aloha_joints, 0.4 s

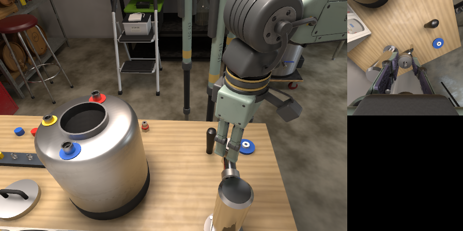R joints 5 113 84 89 67 96 -123, 543 -422 205, 0 0 -100, -45 89 0, 33. Torso joints 618. Base. Camera 744 -640 553, -66 31 -69, 46 89 -4
[0.087, 1.967, 1.461, 1.557, 1.174, 1.677, -2.153, 0.27, 0.618, 0.000, 0.000, 0.000]

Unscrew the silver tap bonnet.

[0.082, 2.040, 1.531, 1.560, 1.103, 1.611, -2.897, 0.19, 0.618, 0.000, 0.000, 0.000]
